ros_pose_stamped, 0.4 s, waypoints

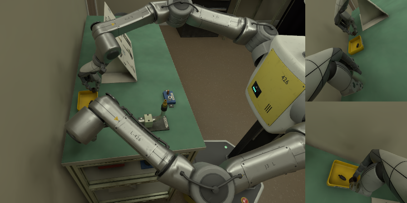R 832 -127 92, -9 2 -100, 98 -19 -9, 5, tips 16 35 134, 17 64 136, 7 48 68, -11 46 60. L 800 103 76, 0 0 -100, -42 91 0, 17, tips 16 -32 134, 26 -65 135, 7 -66 135, -11 -47 60. Base. Camera 638 488 688, -9 -67 -74, -100 5 8
right_pose: {position: {x: 0.8315, y: -0.1270, z: 0.0924}, orientation: {x: -0.771, y: -0.635, z: 0.029, w: 0.036}}
right_gripper: {position: 0.0050}
right_thumb: {thumb_x: 0.0160, thumb_y: 0.0348, thumb_z: 0.1341}
right_index: {index_x: 0.0169, index_y: 0.0637, index_z: 0.1356}
right_middle: {middle_x: 0.0073, middle_y: 0.0483, middle_z: 0.0677}
right_ring: {ring_x: -0.0107, ring_y: 0.0461, ring_z: 0.0603}
left_pose: {position: {x: 0.7997, y: 0.1033, z: 0.0763}, orientation: {x: -0.214, y: 0.977, z: 0.000, w: 0.000}}
left_gripper: {position: 0.0169}
left_thumb: {thumb_x: 0.0155, thumb_y: -0.0322, thumb_z: 0.1341}
left_index: {index_x: 0.0259, index_y: -0.0650, index_z: 0.1353}
left_middle: {middle_x: 0.0069, middle_y: -0.0656, middle_z: 0.1353}
left_ring: {ring_x: -0.0106, ring_y: -0.0467, ring_z: 0.0603}
base: {forward: 0.0000, left: 0.0000, turn_left: 0.000}

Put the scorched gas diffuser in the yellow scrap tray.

right_pose: {position: {x: 0.8622, y: -0.1386, z: 0.0695}, orientation: {x: -0.795, y: -0.607, z: -0.002, w: 0.000}}
right_gripper: {position: 0.0000}
right_thumb: {thumb_x: 0.0168, thumb_y: 0.0440, thumb_z: 0.1315}
right_index: {index_x: 0.0181, index_y: 0.0550, index_z: 0.1323}
right_middle: {middle_x: 0.0072, middle_y: 0.0483, middle_z: 0.0675}
right_ring: {ring_x: -0.0107, ring_y: 0.0455, ring_z: 0.0604}
left_pose: {position: {x: 0.7995, y: 0.1033, z: 0.0767}, orientation: {x: -0.214, y: 0.977, z: 0.000, w: 0.000}}
left_gripper: {position: 0.0017}
left_thumb: {thumb_x: 0.0145, thumb_y: -0.0491, thumb_z: 0.1292}
left_index: {index_x: 0.0235, index_y: -0.0556, index_z: 0.1322}
left_middle: {middle_x: 0.0063, middle_y: -0.0587, middle_z: 0.1322}
left_ring: {ring_x: -0.0106, ring_y: -0.0462, ring_z: 0.0602}
